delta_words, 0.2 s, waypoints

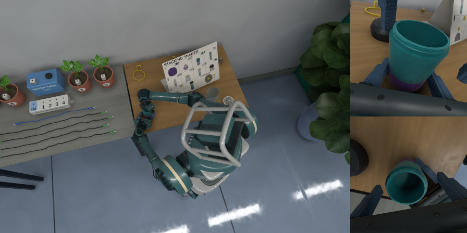R -149 1313 585, 0 100 0, 68 0 -73, 110. L -151 1377 585, 23 37 90, 97 -1 -25, 71. Base. Camera 2194, 3 93 38, 100 -3 0

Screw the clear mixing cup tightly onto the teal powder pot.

R right 1 up 11 ccw 1 L right 0 tipaway 0 close 9 B500500500
